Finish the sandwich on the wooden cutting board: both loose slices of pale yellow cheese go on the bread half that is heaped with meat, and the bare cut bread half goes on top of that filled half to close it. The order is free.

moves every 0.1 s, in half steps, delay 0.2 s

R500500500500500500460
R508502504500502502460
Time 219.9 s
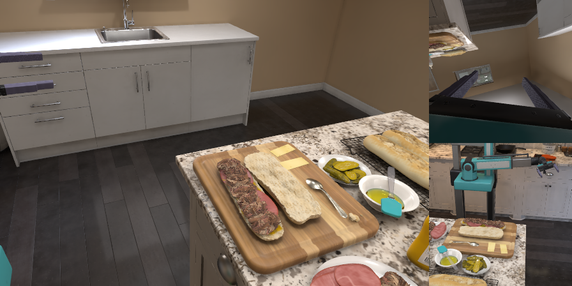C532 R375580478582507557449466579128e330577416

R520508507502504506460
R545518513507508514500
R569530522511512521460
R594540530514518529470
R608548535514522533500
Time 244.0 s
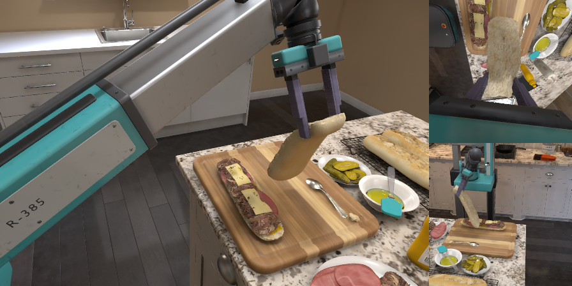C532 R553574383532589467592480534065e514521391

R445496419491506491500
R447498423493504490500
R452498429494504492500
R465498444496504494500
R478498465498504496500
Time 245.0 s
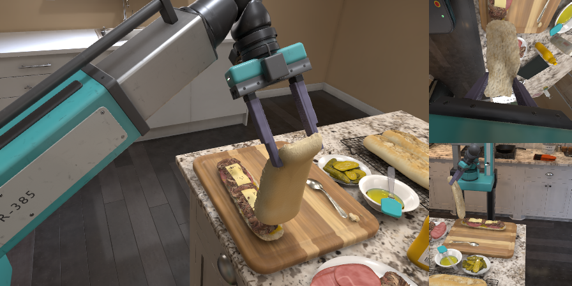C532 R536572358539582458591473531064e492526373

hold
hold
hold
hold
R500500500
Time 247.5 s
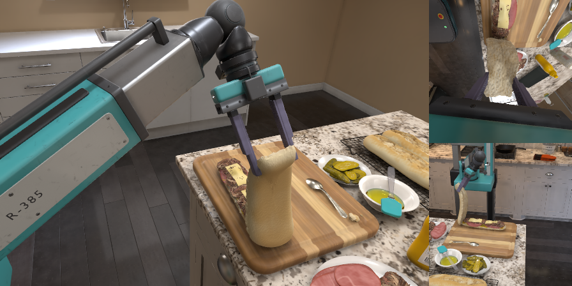C532 R530584370538584463591473531064e487535378

R484510599515496513500
R488518607515496517500
R492530607515496519500
R492542601515496521500
R491556589511496521500
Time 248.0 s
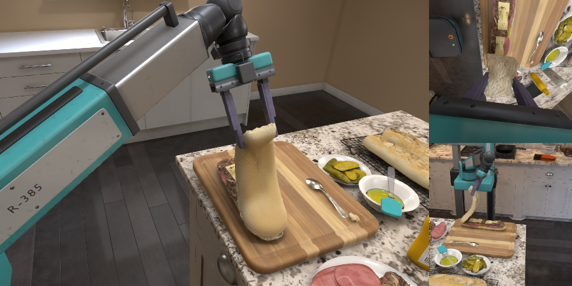C532 R525588399528592474593480531064e490533399

R491566581507498520500
R490570573505498518500
R490568565503498516506
R491562553499500512500
R491556547496500506514
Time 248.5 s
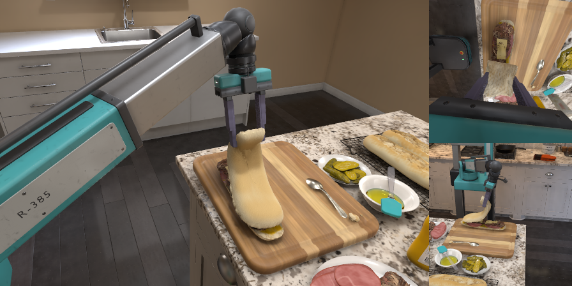C532 R523603418514597479594494532064e498541412

R490550541494500502500
R490548537492500500505
R492542535492500500500
R494534530494500500503
R493526522496500498500
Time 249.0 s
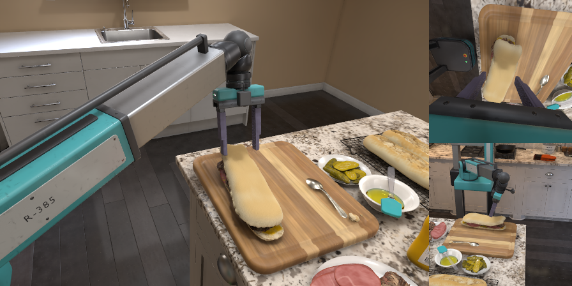C532 R521618430509596473595500532083e500556429

R495520516
hold
R500502502500500500500
hold
hold
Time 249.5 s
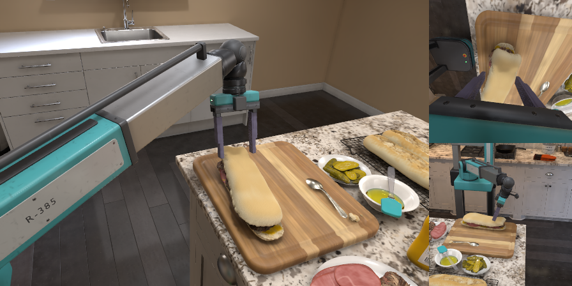C532 R520623434510595471595500532086e498560434

hold
R500488504500500500526
R498472508
R495448516502500500500
R491428523506500500500
R491418525512500497500
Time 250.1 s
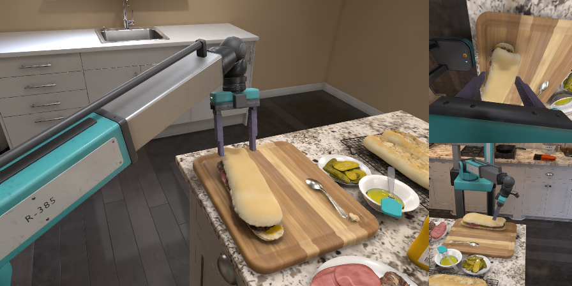C532 R519620434510595471595500532086e498558435

R491420525516500495500
R493440520514498497500
R495462512510498497500
R498484506
R500496502
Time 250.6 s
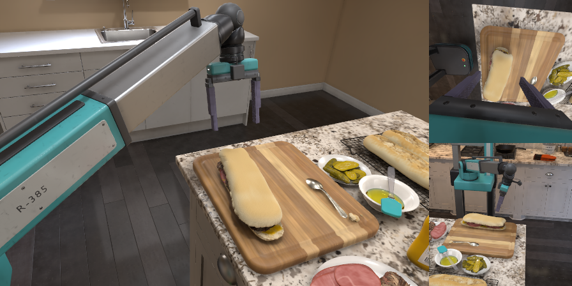C532 R517601440513597480594494533112e495540434

hold
hold
hold
hold
hold
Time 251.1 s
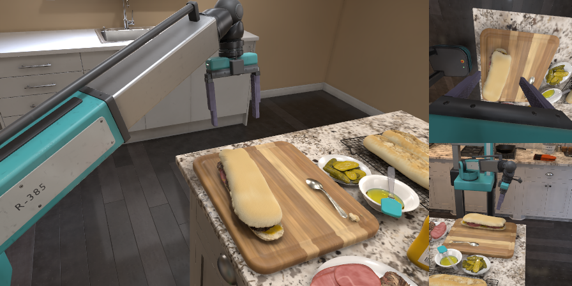C532 R517599441513598482594493533112e495538433

hold
hold
hold
hold
hold
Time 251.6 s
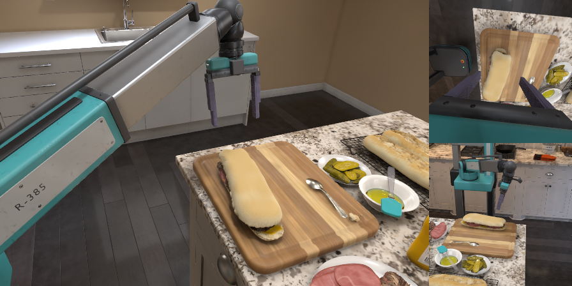C532 R517599441513598482594493533112e495538433

done
